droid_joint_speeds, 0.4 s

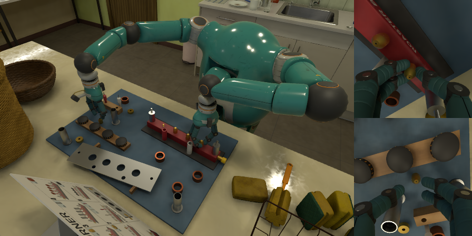R joints 96 50 -74 62 -87 91 -60, 603 -234 67, 0 -2 -100, 6 -100 2, 25, tips 0 -21 146, 12 20 147, -12 20 147. L joints 108 64 -89 125 -85 79 -127, 385 154 65, 7 7 -100, -87 49 -3, 6, tips 0 11 145, 12 -12 146, -12 -12 146. Torso joints 469. Base. Camera 833 493 683, -50 -54 -67, -75 66 2

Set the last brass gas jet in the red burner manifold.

[-0.10, -0.02, -0.01, -0.03, -0.03, -0.11, 0.02, 0.80, 0.000, 0.000, 0.000, 0.000, 0.000, 0.000, 0.000, 0.000, 0.000, 0.00, 0.00, 0.00, 0.00, 0.00, 0.00, 0.00, 1.00, 0.000, 0.000, 0.000, 0.000, 0.000, 0.000, 0.000, 0.000, 0.000, 0.000, 0.000, 0.000, 0.000]
